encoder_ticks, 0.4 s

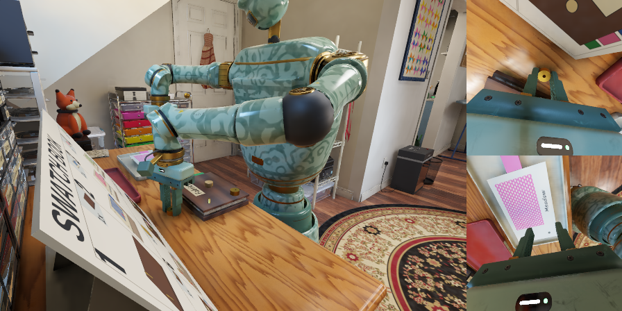R joints 107 65 -98 131 -124 103 -55, 402 -258 110, 0 1 -100, -100 0 0, 44. L joints 89 23 -91 92 107 -100 122, 521 79 16, 2 0 -100, 36 -93 1, 24. Torso joints 223. Base. Camera 714 567 317, -59 -75 -31, -79 61 2
3261,2784,938,3544,639,3220,1419,44,3064,2313,1007,3097,3263,912,3435,24,223,0,0,2048

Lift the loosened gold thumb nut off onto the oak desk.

3261,2784,938,3544,639,3220,1419,44,3064,2313,1007,3097,3263,912,3435,38,223,0,0,2048
